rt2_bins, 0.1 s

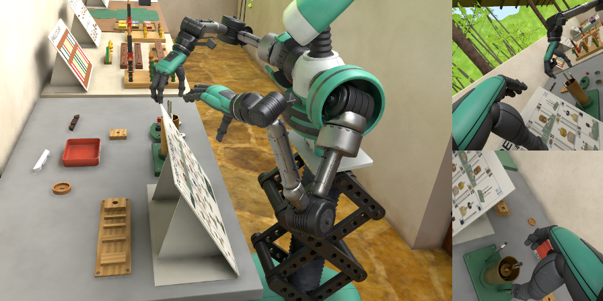R 476 -113 1051, 0 1 -100, 81 58 0, 73, tips 15 3 124, 24 90 125, 6 91 125, -10 40 66, -22 40 59. L 410 206 1118, 31 -52 -80, -41 69 -60, 96, tips 15 12 123, 21 -106 124, 4 -106 125, -13 -107 122, -28 -104 102. Base. Camera 584 1169 1536, -20 -86 -46, -98 19 7

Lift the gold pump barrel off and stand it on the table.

0 128 128 120 128 128 128 62 128 128 128 128 128 128 128 128 128 128 128 128 128 128 128 128 128 128 128 128 128 0 128 128 128 128 128 128 128 128 128 128 128 128 128 128 128 128 128 128
